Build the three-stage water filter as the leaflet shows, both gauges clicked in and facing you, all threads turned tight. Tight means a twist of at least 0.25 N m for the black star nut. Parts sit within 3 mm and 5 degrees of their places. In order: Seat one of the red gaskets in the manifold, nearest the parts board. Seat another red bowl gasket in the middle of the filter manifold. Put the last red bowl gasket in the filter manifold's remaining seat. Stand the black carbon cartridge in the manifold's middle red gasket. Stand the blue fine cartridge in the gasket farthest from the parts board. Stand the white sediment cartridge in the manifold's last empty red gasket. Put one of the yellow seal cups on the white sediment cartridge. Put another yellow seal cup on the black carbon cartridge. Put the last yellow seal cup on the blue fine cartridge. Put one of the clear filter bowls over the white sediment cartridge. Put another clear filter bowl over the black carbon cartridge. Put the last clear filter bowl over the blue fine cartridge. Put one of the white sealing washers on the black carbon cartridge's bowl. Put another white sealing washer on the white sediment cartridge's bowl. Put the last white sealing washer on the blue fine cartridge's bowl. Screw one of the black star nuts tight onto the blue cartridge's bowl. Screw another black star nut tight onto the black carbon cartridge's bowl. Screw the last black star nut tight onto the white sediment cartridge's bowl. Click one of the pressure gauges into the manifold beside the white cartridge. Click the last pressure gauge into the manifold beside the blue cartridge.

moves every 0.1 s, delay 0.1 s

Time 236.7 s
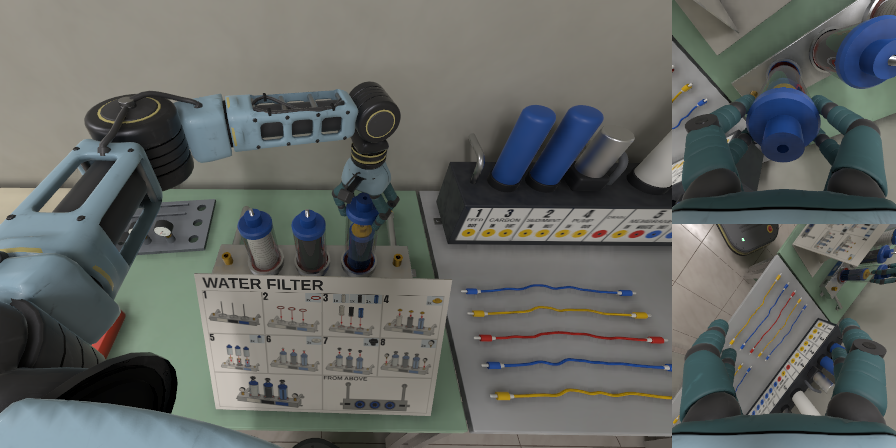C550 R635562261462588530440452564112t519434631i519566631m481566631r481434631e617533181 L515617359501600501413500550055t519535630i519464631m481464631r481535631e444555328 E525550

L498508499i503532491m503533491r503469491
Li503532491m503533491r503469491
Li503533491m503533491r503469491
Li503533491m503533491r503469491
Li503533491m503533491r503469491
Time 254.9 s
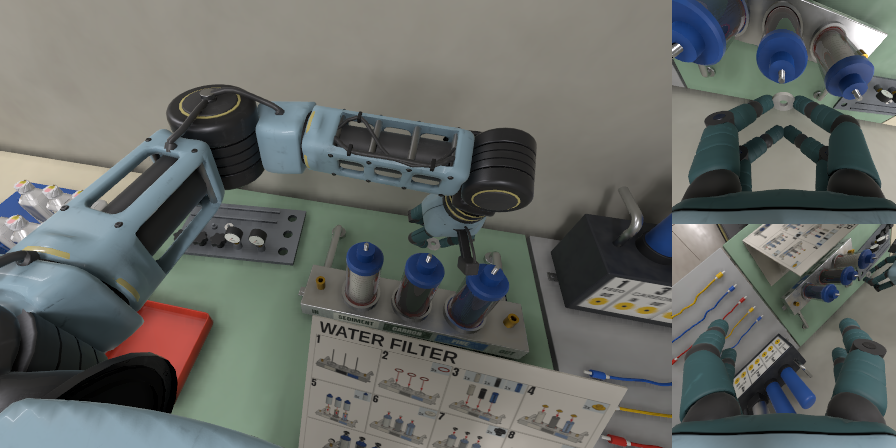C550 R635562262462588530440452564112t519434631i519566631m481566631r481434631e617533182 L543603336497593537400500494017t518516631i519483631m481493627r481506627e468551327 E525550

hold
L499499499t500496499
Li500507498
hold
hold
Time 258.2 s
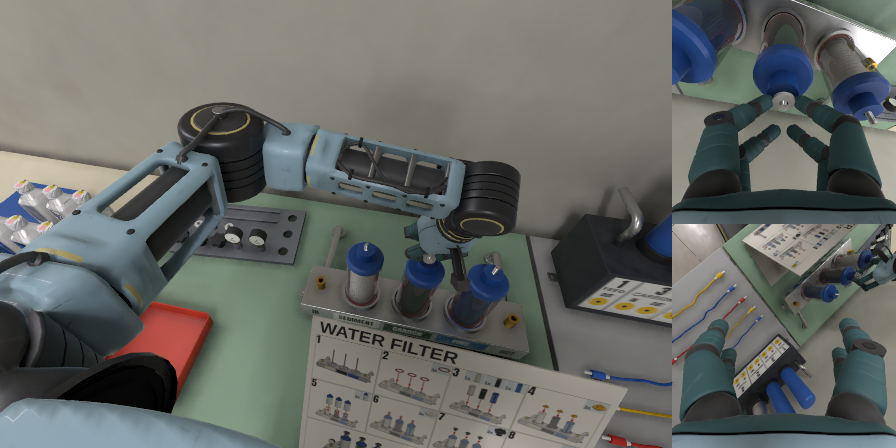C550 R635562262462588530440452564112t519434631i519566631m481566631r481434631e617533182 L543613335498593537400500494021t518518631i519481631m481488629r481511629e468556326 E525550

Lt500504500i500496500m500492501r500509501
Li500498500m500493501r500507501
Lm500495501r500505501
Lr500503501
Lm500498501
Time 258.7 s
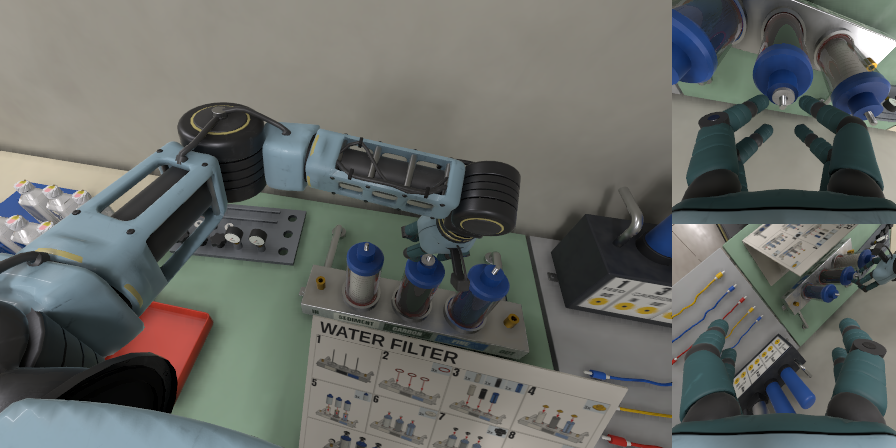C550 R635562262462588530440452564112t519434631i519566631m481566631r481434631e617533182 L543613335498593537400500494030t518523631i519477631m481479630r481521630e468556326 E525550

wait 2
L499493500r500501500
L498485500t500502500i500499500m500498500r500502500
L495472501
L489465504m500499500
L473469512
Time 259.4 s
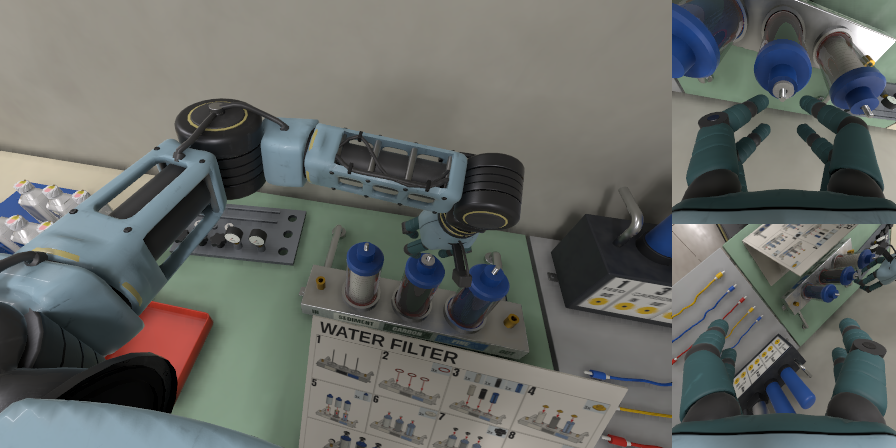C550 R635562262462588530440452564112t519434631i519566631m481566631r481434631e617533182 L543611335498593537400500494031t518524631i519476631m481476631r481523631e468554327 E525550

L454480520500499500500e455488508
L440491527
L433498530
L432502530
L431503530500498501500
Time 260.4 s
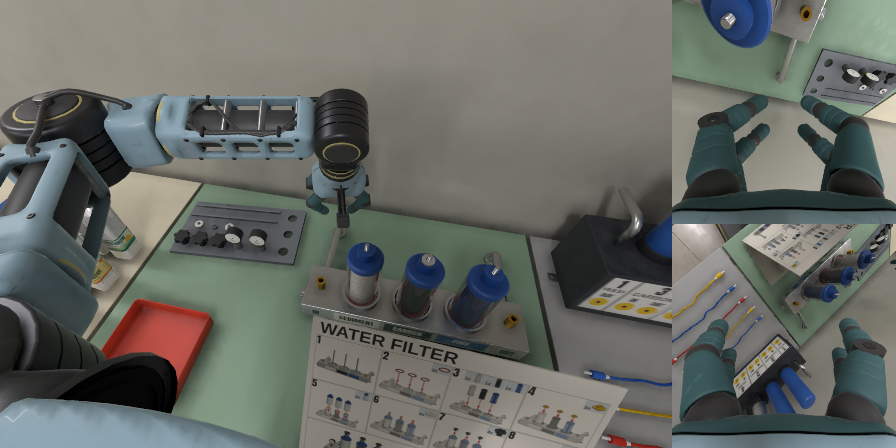C550 R635562262462588530440452564112t519434631i519566631m481566631r481434631e617533182 L501603354498593537400500492033t518525631i519476631m481476631r481524631e424552324 E525550

L431503531
L432502530500499501500
L432502530500498501500
L432502530
L432503530
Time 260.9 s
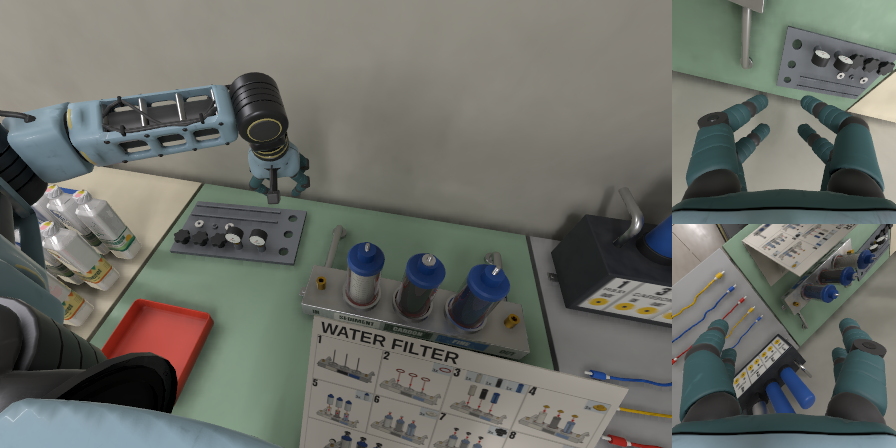C550 R635562262462588530440452564112t519434631i519566631m481566631r481434631e618534182 L474604366497593537400501491033t518525631i519476631m481476631r481524631e405551312 E525550

L432503530
L432503531501498500500
L432502530
L433503530
L433503530501499501500
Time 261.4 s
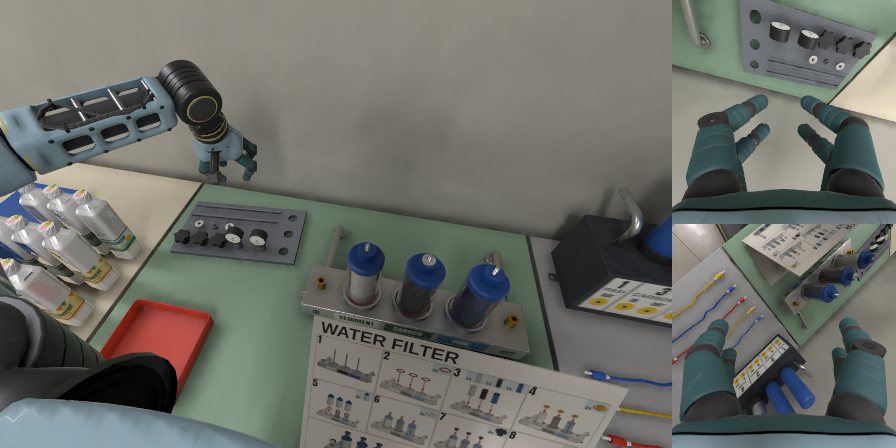C550 R635562262462588530440452564112t519434631i519566631m481566631r481434631e618534182 L444606380496593537401501489033t518525631i519476631m481476631r481524631e396552302 E525550

L433506530
L435512529501498501500
L437520528
L443533525
L451545522
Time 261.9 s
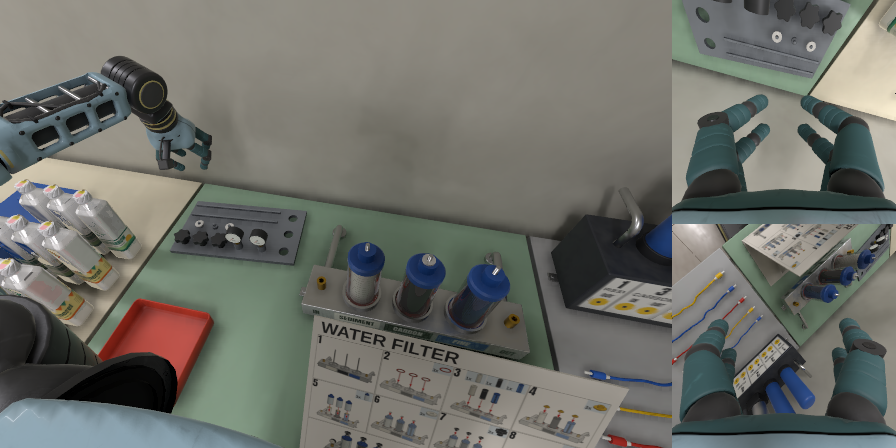C550 R635562262462588530440452564112t519434631i519566631m481566631r481434631e618534182 L417609392496593537401500487033t518525631i519476631m481476631r481524631e394552299 E525550

L463556516500499500500e513509517
L474564511
L485568506
L492571503
L498569500
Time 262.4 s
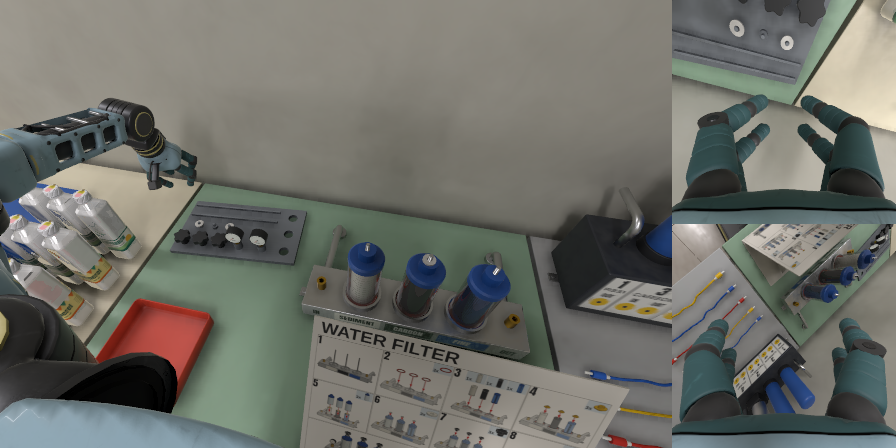C550 R635562262462588530440452564112t519434631i519566631m481566631r481434631e618534182 L402631398496593536401501486033t518525631i519476631m481476631r481524631e400556306 E525550

L500564499
L502552498
L502539498
L502524498
hold
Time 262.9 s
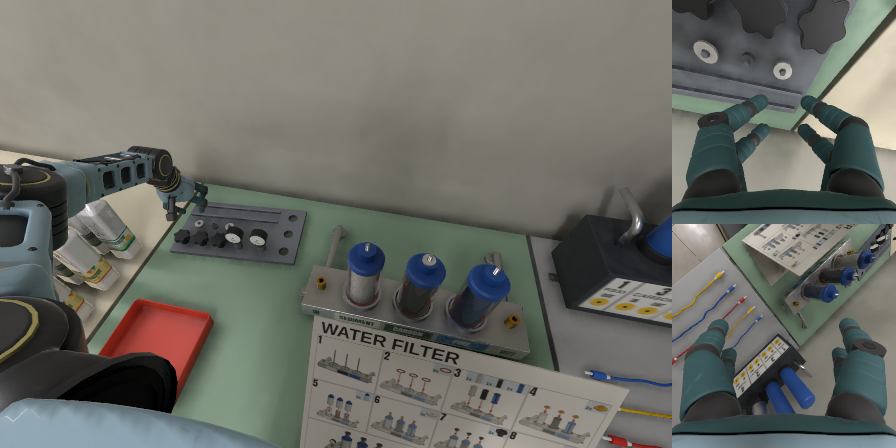C550 R635562262462588530440452564112t519434631i519566631m481566631r481434631e618534181 L401654399495593537401500486033t518525631i519476631m481476631r481524631e408567312 E525550

hold
hold
hold
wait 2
L501499499
L502499499
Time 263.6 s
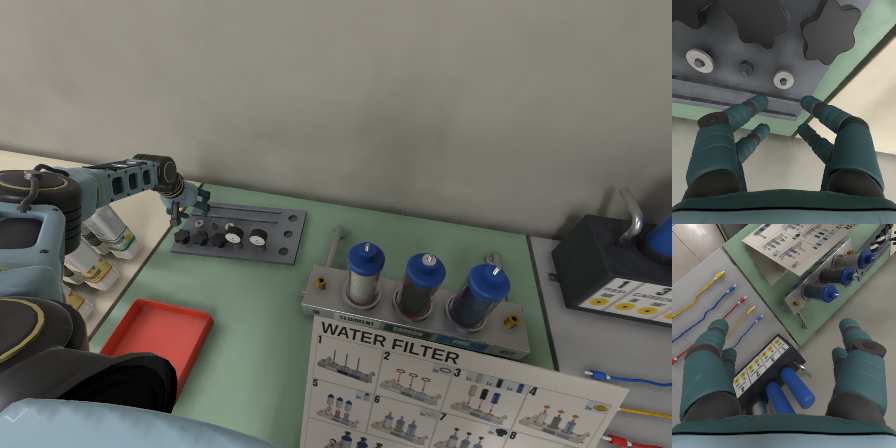C550 R635562262462588530440452564112t519434631i519566631m481566631r481434631e618534182 L401658399495593537401500486033t518525631i519476631m481476631r481524631e410569312 E525550

hold
L501499499
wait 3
L500499499
hold
hold
L500505498
L499512498
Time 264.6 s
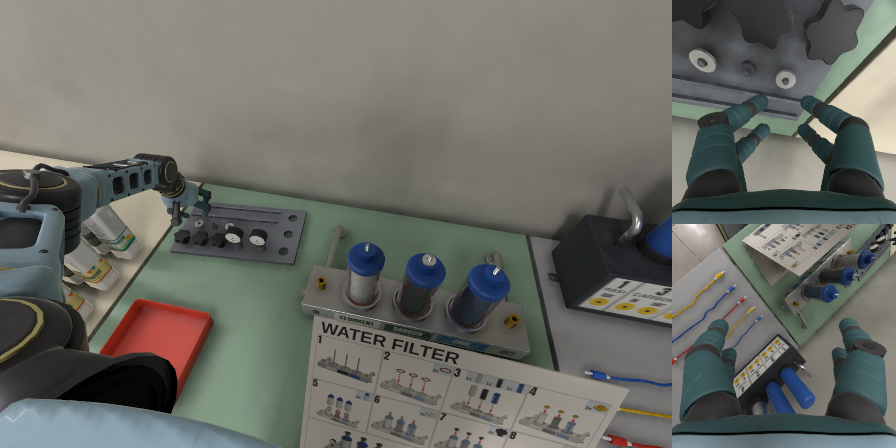C550 R635562262462588530440452564112t519434631i519566631m481566631r481434631e618534182 L402658399495593537401500486033t518525631i519476631m481476631r481524631e410569312 E525550

L499518498
L499520498
L499518498
L500515498
hold
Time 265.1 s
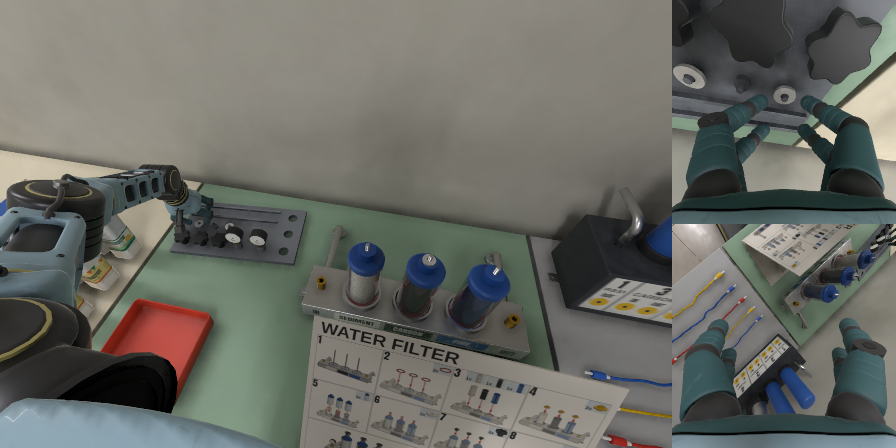C550 R635562262462588530440452564112t519434631i519566631m481566631r481434631e618534181 L401665398495593537401501486033t518525631i519476631m481476631r481524631e414573313 E525550

L500504499
hold
Lt500495500i500506500m500505500r500495500
hold
Lt500495500m500505500
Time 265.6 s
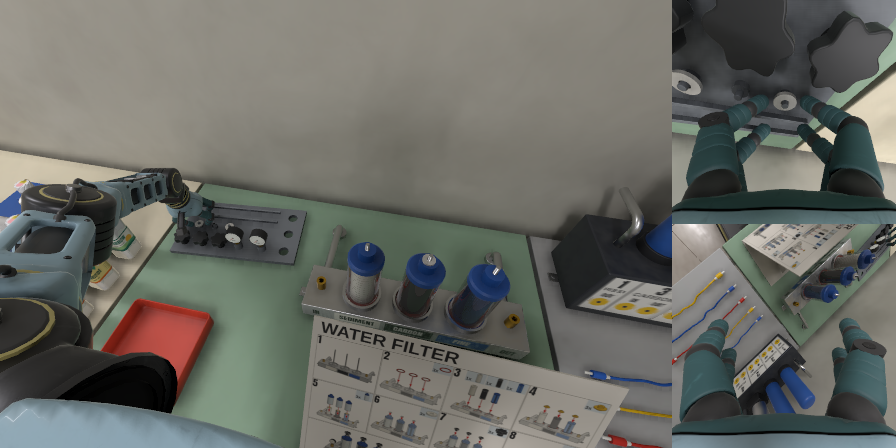C550 R635562262462588530440452564112t519434631i519566631m481566631r481434631e618534182 L401667398495593537401501486029t518523631i519477631m481477631r481522631e416576314 E525550

Lt500495500i500506500m500505500r500495500
Lt500498500i500502499m500502500r500498500
Lt500497499i500507498m500506499r500494499
L499500499t500494498i500512496m500510497r500490497
Lt500495498i500510497m500508497r500492497
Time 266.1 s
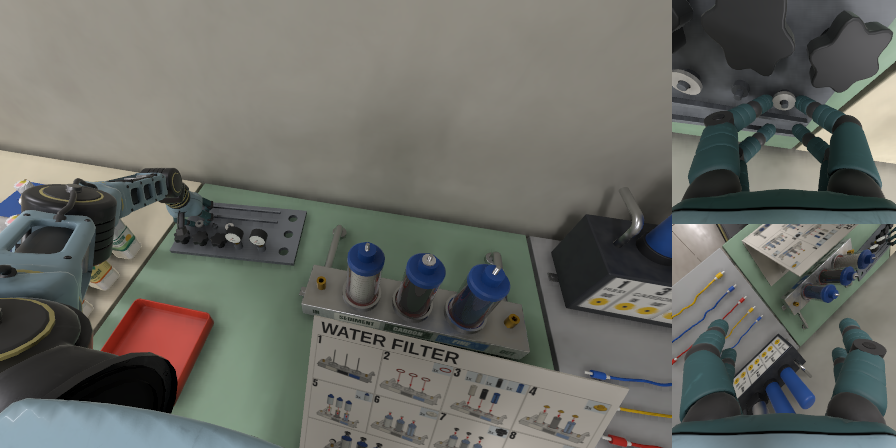C550 R635562262462588530440452564112t519434631i519566631m481566631r481434631e618534182 L401667398495593537401500486019t518518631i519482631m481484631r481516631e416576314 E525550

Li500508498r500496499
Lm500501500
hold
hold
L500493499
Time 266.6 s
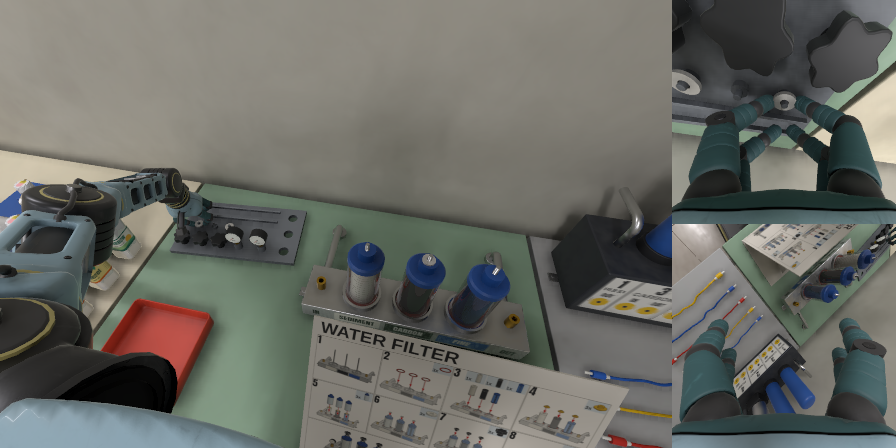C550 R635562262462588530440452564112t519434631i519566631m481566631r481434631e618534182 L401667398495593537401500486018t518518630i519483631m481490629r481511629e416576314 E525550

L500486499
L500474499
L499463499e477470493
L499449498e472464490
L500439498t500494499i500509497m500502499r500498499
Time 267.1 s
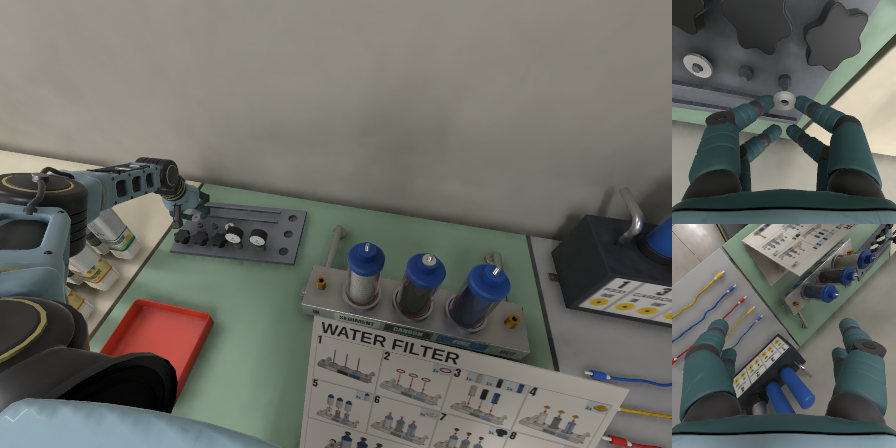C550 R635562262462588530440452564112t519434631i519566631m481566631r481434631e618534181 L401660398495593537401500486018t518517630i519483631m481490629r481511629e411570312 E525550

L500431498500500500500t500493498i500511496m500504498r500496498
L501428498t500492498i500513496m500505498r500495498
L502426498t500491497i500515495m500505498r500495498
L506427496t500490497i500516494m500505498r500495498
L514429492500499500500t500490496i500517493m500505497r500495497
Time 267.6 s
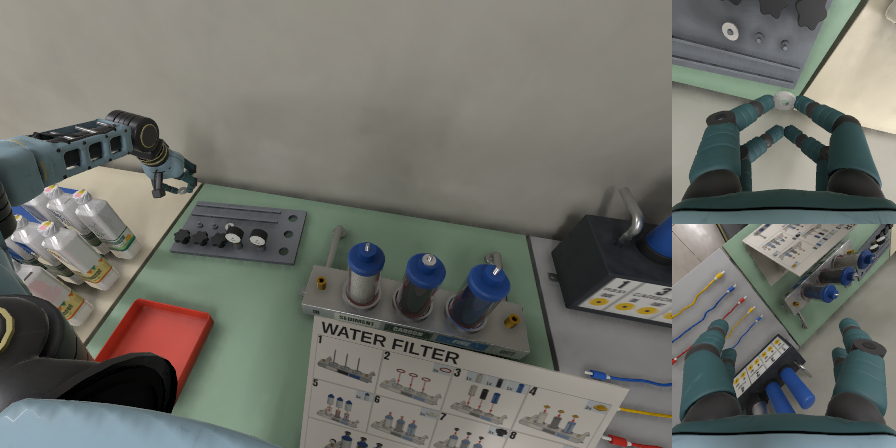C550 R635562262462588530440452564112t519434631i519566631m481566631r481434631e618534182 L402631398495593537401500486017t518517631i519484631m481493628r481507628e400557306 E525550

L524433486
L536442480500498500500r500495498
L546453475500498500500
L554467471500498500500
L560479467499497500500
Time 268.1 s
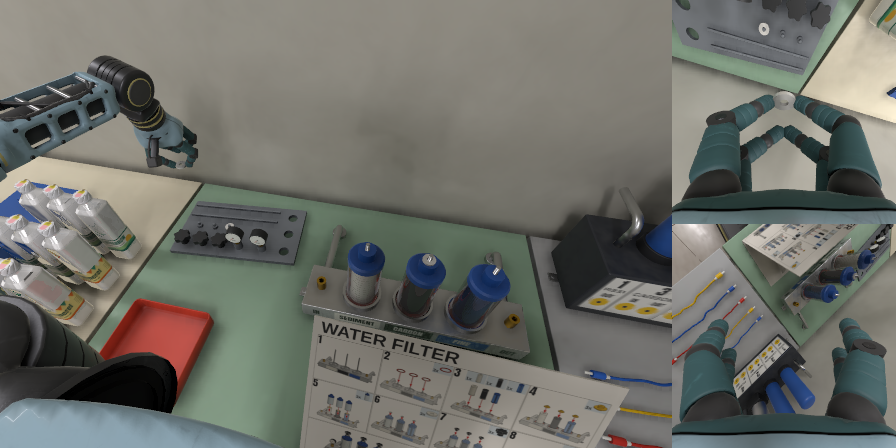C550 R635562262462588530440452564112t519434631i519566631m481566631r481434631e618534182 L414607392494593537401500484017t518517630i519484631m481494627r481506627e394552299 E525550

L563488466
L565495465499497499500
L566498465
Re500500500 L566500464499497499500e512498516
L565500464
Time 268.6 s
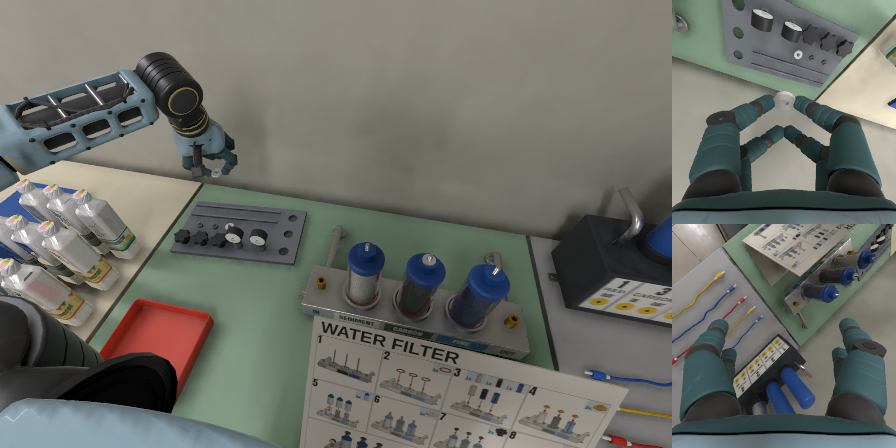C550 R635562262462588530440452564112t519434631i519566631m481566631r481434631e618534182 L437603380492593537402500480017t518517630i519484631m481494627r481506627e394551299 E525550

L565500464499497500500
L566500464500497500500
L566500465500497500500
L565500465500497499500e536499533
L564500465499497499500e541499533
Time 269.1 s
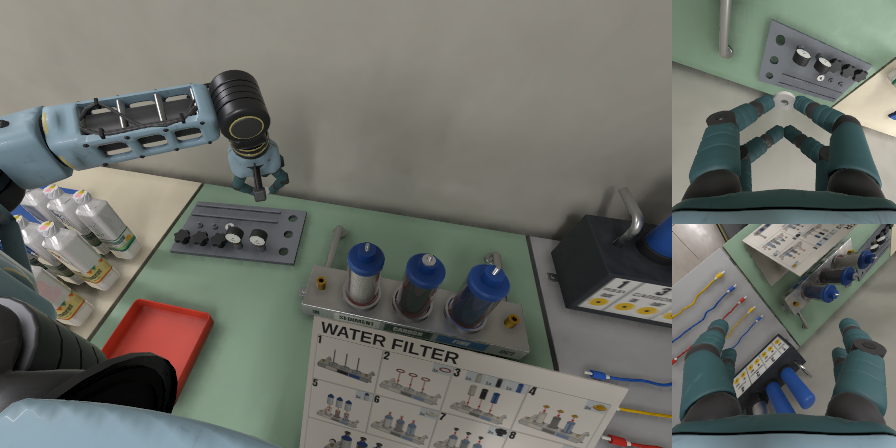C550 R635562262462588530440452564112t519434631i519566631m481566631r481434631e618534182 L467603365490592537403499475017t518517630i519484631m481494627r481506627e402551309 E525550

L564500464e546498532
L564500464499498499500e551499531
L564500464500498500500e556500529
L563500465500497500500e560500525
L560500467e560501521
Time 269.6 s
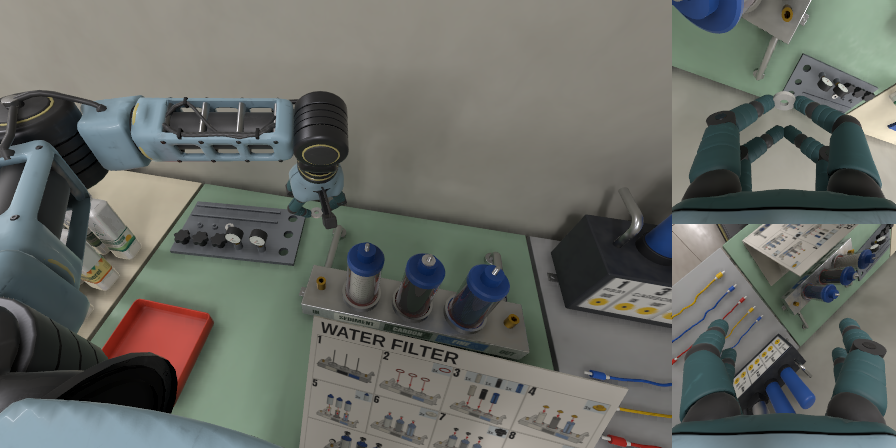C550 R635562262462588530440452564112t519434631i519566631m481566631r481434631e618534182 L493604352489593536404499472017t518517630i519484631m481494627r481506627e421551322 E525550

L555499470500498499500e557500514
L544499475500498499500t500492498i500515494m500502499r500498499
L532499481t500493498i500513495m500501500r500499500
L518500488t500492498i500515494m500503499r500498499
Lt500495499i500509497m500498501r500502501
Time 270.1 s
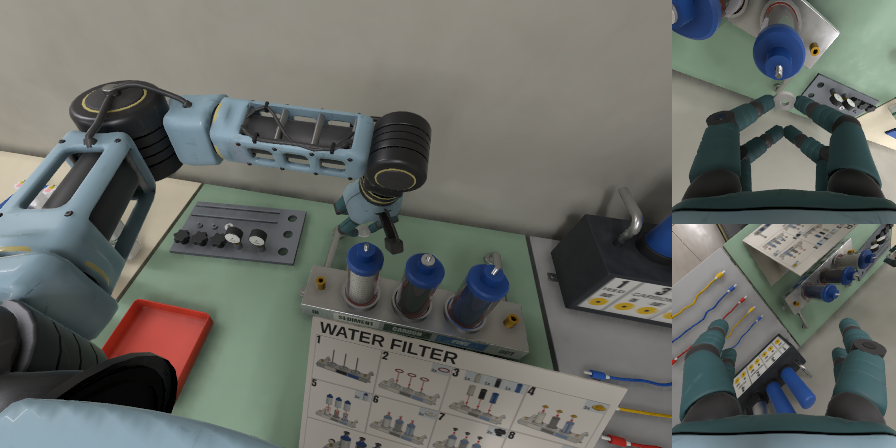C550 R635562262462588530440452564112t519434631i519566631m481566631r481434631e617533182 L512603342488593536405499469017t518517631i519484631m481493627r481507627e442551329 E525550

Lt500496499i500507497m500497501r500504501
hold
hold
hold
hold
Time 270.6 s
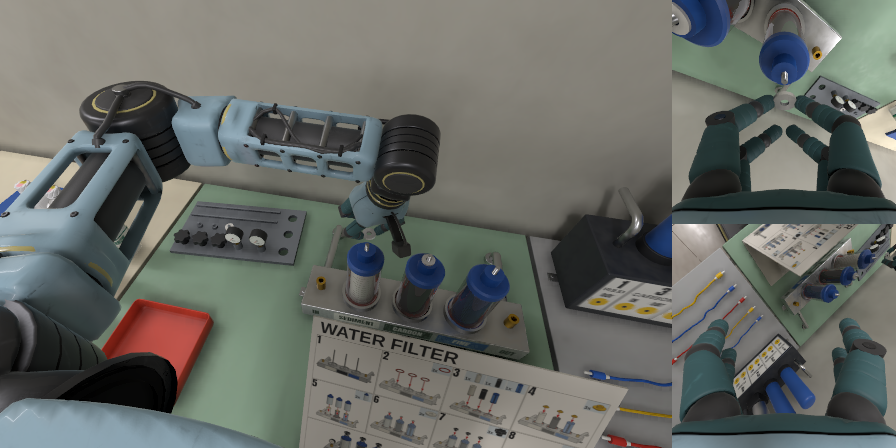C550 R635562262462588530440452564112t519434631i519566631m481566631r481434631e617533182 L514604341488593535405500469018t518518631i519483631m481490628r481510629e445551329 E525550

hold
L497500500
hold
hold
hold
L498499499
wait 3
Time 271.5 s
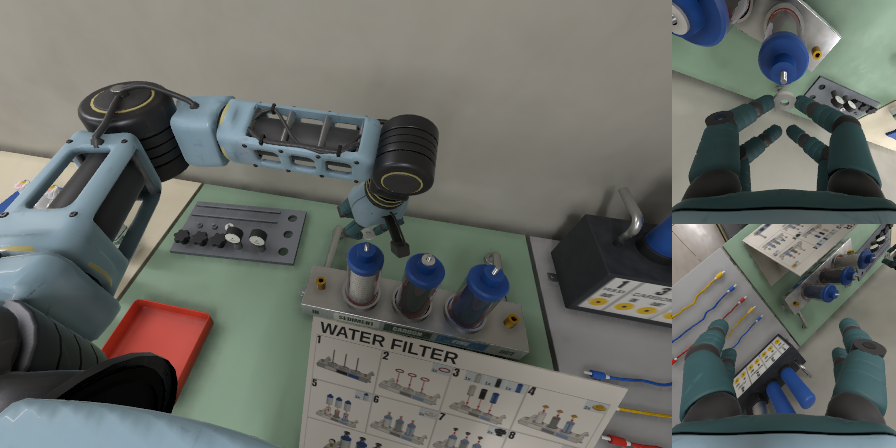C550 R635562262462588530440452564112t519434631i519566631m481566631r481434631e617534182 L514604341488593535405500469018t518518631i519483631m481490628r481511629e444551329 E525550

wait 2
L499505501
L499510501
L499516501
L499519500
L498518500
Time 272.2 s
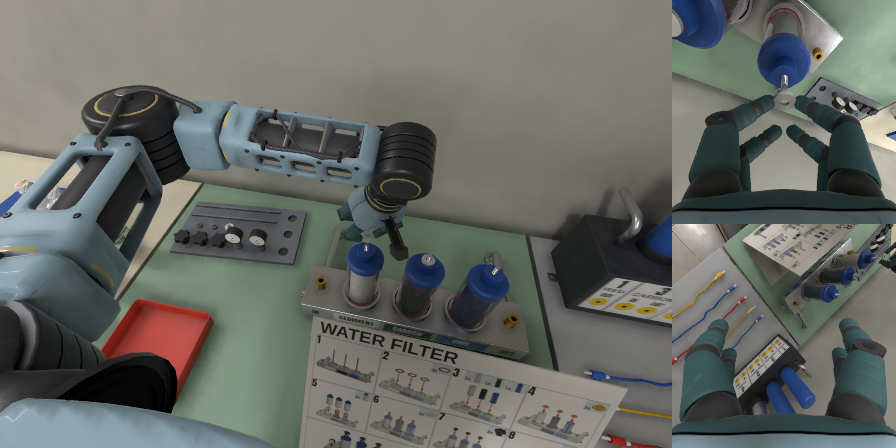C550 R635562262462588530440452564112t519434631i519566631m481566631r481434631e617534182 L514606341488593535405500469018t518518631i519483631m481490628r481511629e444552329 E525550

L498515499
L499512500
L499511499
hold
L498504500
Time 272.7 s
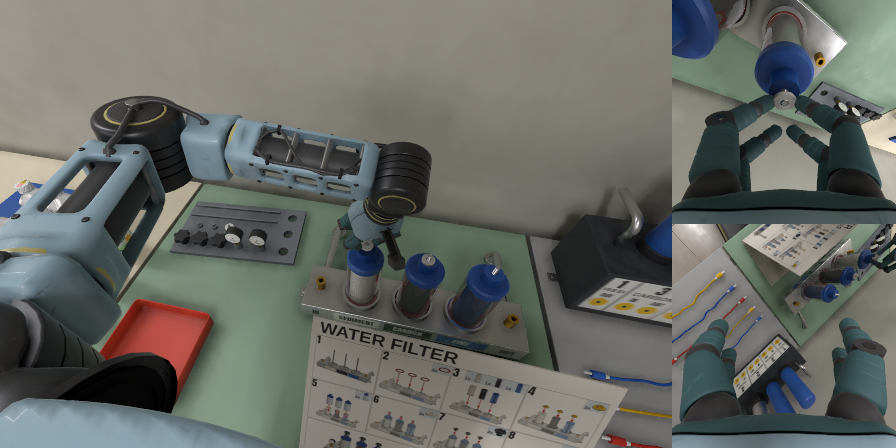C550 R635562262462588530440452564112t519434631i519566631m481566631r481434631e617534182 L514613341488593535405500469018t518518631i519483631m481490628r481511629e444555329 E525550

hold
hold
hold
Lt500497499i500503499
Lt500501500i500501500
Lt500502500i500498500m500498500r500502500
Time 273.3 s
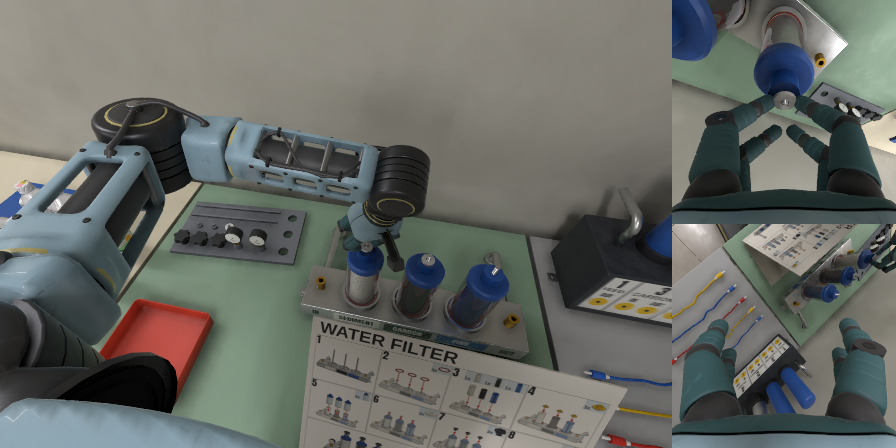C550 R635562262462588530440452564112t519434631i519566631m481566631r481434631e617534182 L514614342488593535405500469018t518518631i519483631m481490628r481511629e444556329 E525550

Lt500504500i500496500m500495500r500505500
Lt500505500i500495500m500494500r500506500
Lt500503500m500493501r500506501
Lm500493502r500506502
Lm500494502r500506502
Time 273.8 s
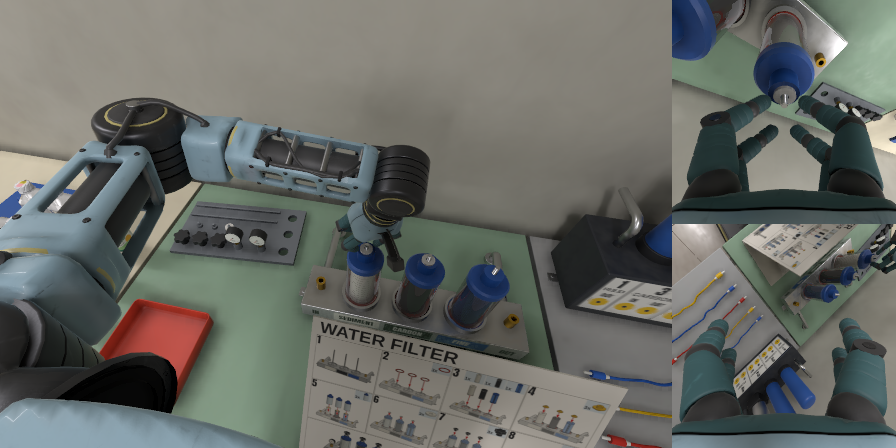C550 R635562262462588530440452564112t519434631i519566631m481566631r481434631e617534182 L514614342488593535405500469028t518523631i519478631m481485628r481516629e444555329 E525550

Lm500495502
Lm500496501r500504501
hold
hold
L499493499
L498485499t500502500i500498500m500498500r500502500
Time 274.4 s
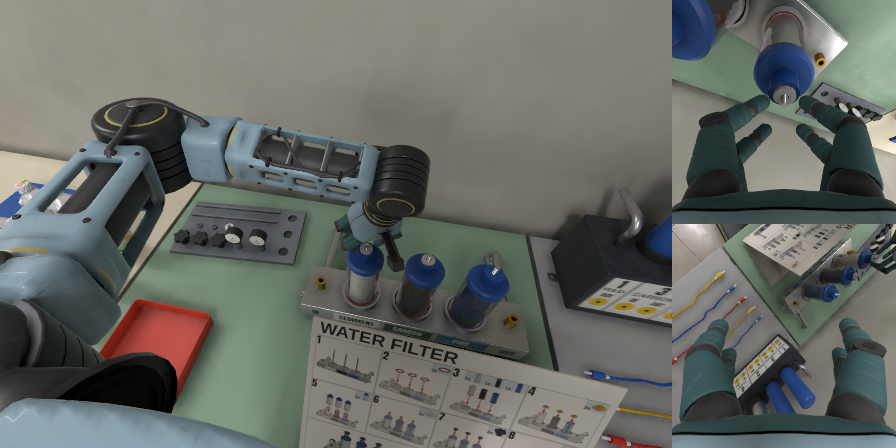C550 R635562262462588530440452564112t519434631i519566631m481566631r481434631e617533182 L514614342488593535405500469029t518523631i519477631m481478631r481522631e444555329 E525550

L496473501
L490466505500501500500
L475470514500503500500e473483496
L458481525500505500500
L444492533500506500500
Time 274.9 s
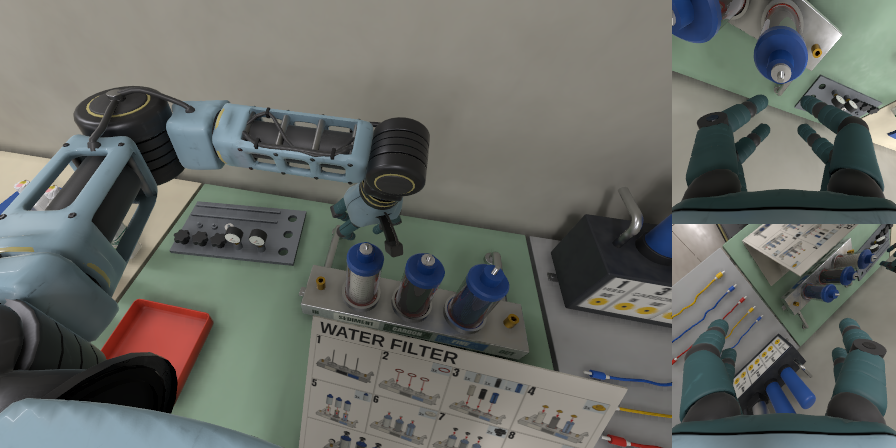C550 R635562262462588530440452564112t519434631i519566631m481566631r481434631e617534182 L511604343489593536405500470033t518525631i519476631m481476631r481524631e441551328 E525550

L438500537500506500500
L436503538500506500500
L437504538500506500500
L437504537500507500500
L437504537500507500500
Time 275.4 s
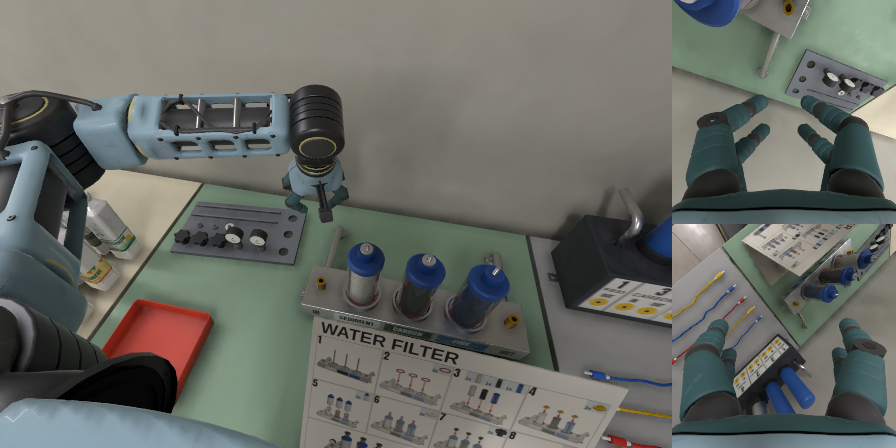C550 R635562262462588530440452564112t519434631i519566631m481566631r481434631e618534181 L488603357493593536402501478033t518525631i519476631m481476631r481524631e418551321 E525550

L436504537501507501500
L436504538501506501500
L437504538501506501500
L437504538500507500500
L437505537500507500500
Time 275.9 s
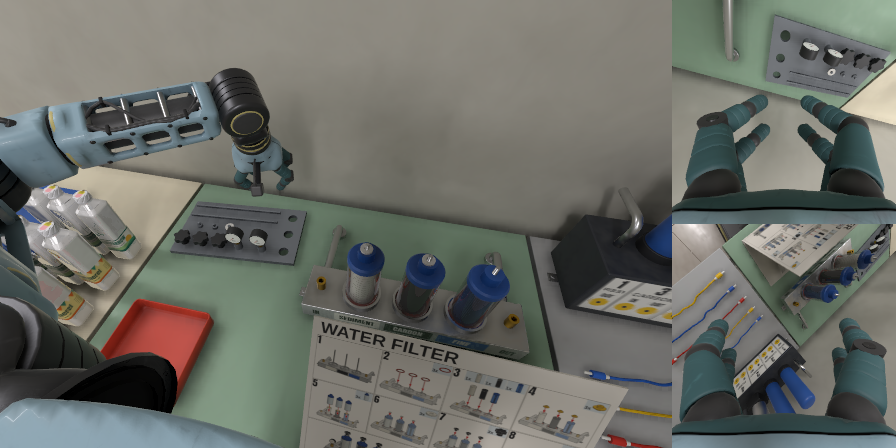C550 R635562262462588530440452564112t519434631i519566631m481566631r481434631e618534182 L463605373496593537401500488033t518525631i519476631m481476631r481524631e402552309 E525550

L437507537501507500500
L439514536501506500500
L442523534501506500500
L448535531501506501500
L456546526501505501500
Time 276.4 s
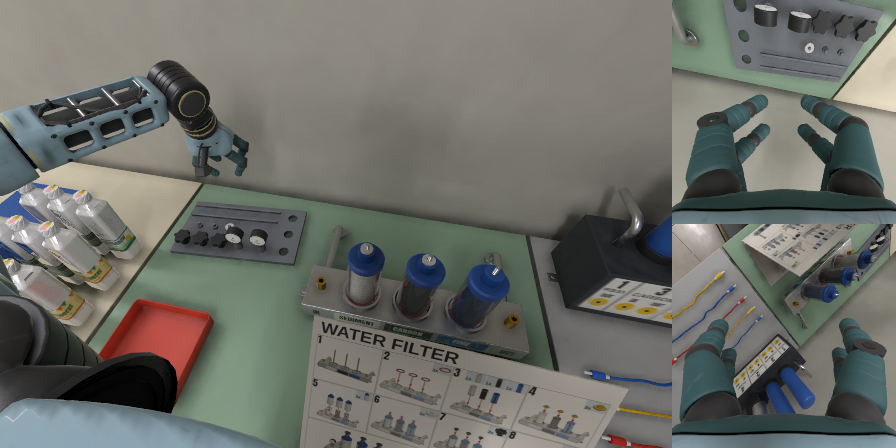C550 R635562262462588530440452564112t519434631i519566631m481566631r481434631e618534182 L438610387500593536400501497033t518525631i519476631m481476631r481524631e397552303 E525550

L467557520e509508511
L477565513501502500500
L487569507
L494571502
L499568500
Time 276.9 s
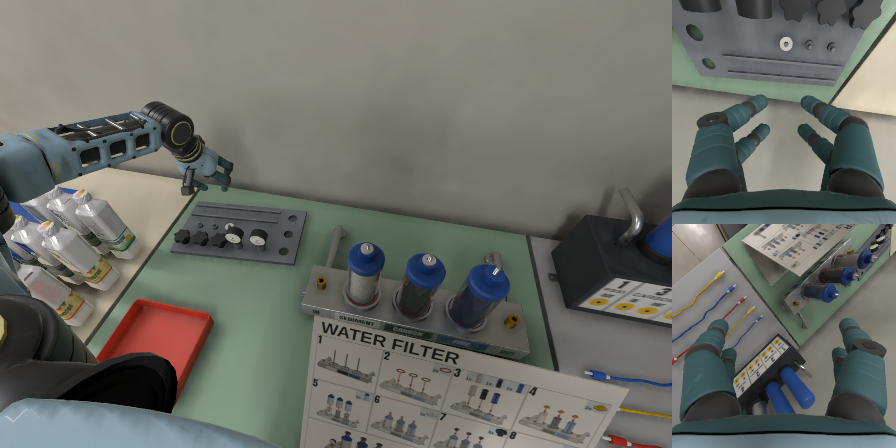C550 R635562262462588530440452564112t519434631i519566631m481566631r481434631e618534182 L424632396501593537400501503033t518525631i519476631m481476631r481524631e400556306 E525550

L501563498
L502551498
L502539497
L502523498
L501511498
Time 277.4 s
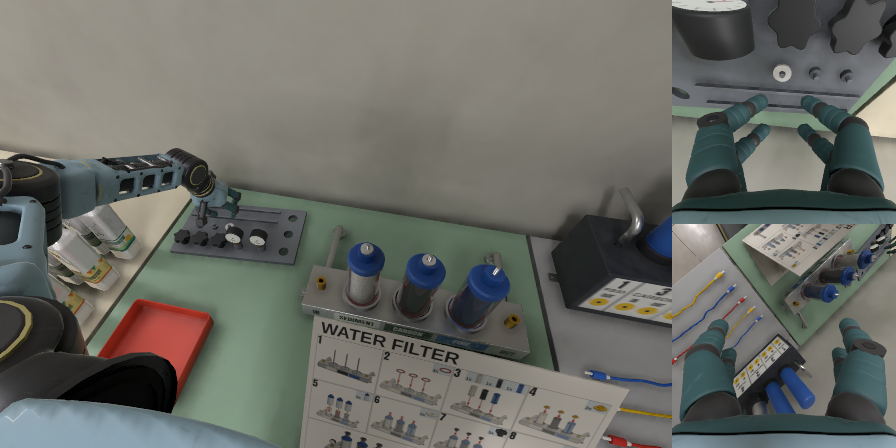C550 R635562262462588530440452564112t519434631i519566631m481566631r481434631e618534181 L424656396501593537400500503033t518525631i519476631m481476631r481524631e407565311 E525550

hold
hold
hold
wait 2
L501499499
hold
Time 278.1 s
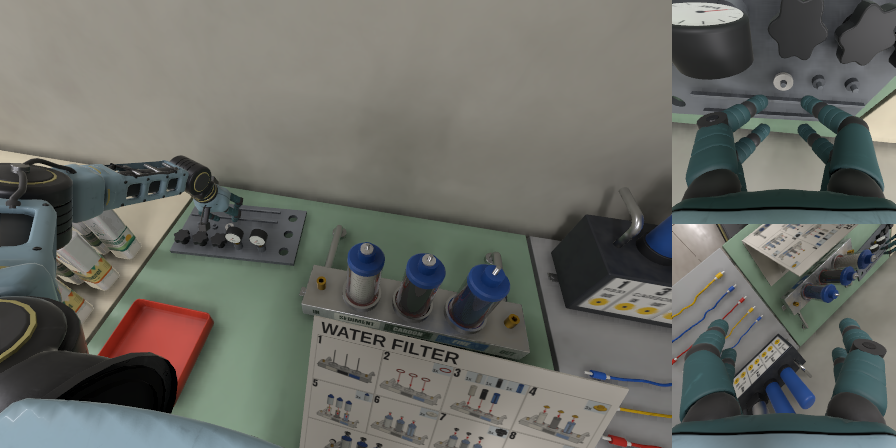C550 R635562262462588530440452564112t519434631i519566631m481566631r481434631e618534182 L424659396501593537400500503033t518525631i519476631m481476631r481524631e409566312 E525550

hold
hold
L500500499
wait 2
L500505499
L500511500
L500517500
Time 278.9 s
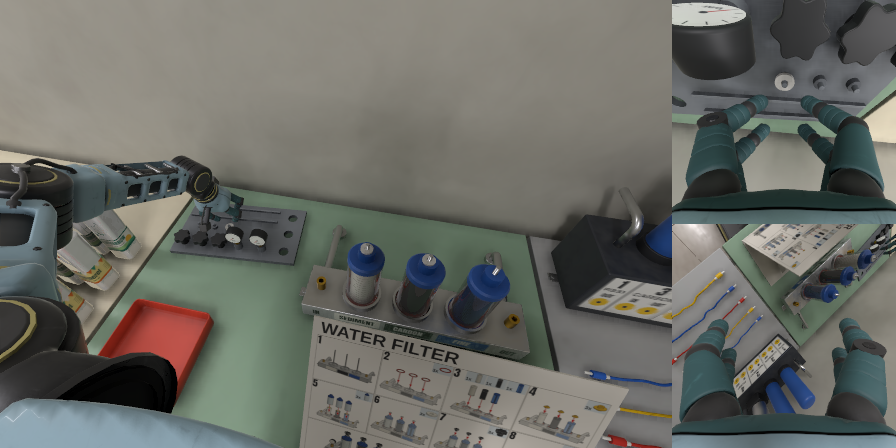C550 R635562262462588530440452564112t519434631i519566631m481566631r481434631e618534182 L424659396501593537400500503033t518525631i519476631m481476631r481524631e409566312 E525550

L500520500
L500518499
L499514499
L499509499
L500504499
